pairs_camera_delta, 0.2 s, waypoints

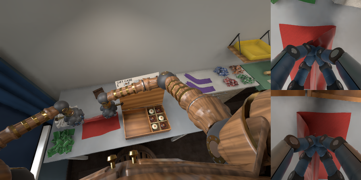R -209 215 938, 0 56 83, -48 73 -49, 2, tips 0 -11 180, 8 0 179, 0 11 179, -13 2 180. L -460 264 896, 0 56 83, -88 -40 26, 0, tips 0 8 180, 11 0 179, 1 -12 180, -11 0 180. Base. Camera 1009, 0 -56 -83

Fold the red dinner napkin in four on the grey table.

R: position x=+4 y=+14 z=+2 rotation rx=+0.0 ry=+0.1 rz=+0.0 grip=-2 thumb thumb_x=+0 thumb_y=+22 thumb_z=-14 index index_x=-30 index_y=+0 index_z=-22 middle middle_x=+0 middle_y=-30 middle_z=-22 ring ring_x=+33 ring_y=-1 ring_z=-23 | L: position x=+3 y=+16 z=+0 rotation rx=-0.1 ry=+0.0 rz=+0.0 grip=-1 thumb thumb_x=+0 thumb_y=-23 thumb_z=-16 index index_x=-30 index_y=-1 index_z=-21 middle middle_x=-1 middle_y=+34 middle_z=-23 ring ring_x=+34 ring_y=+0 ring_z=-24 | base forward=+0 left=+0 turn_left=+0.0
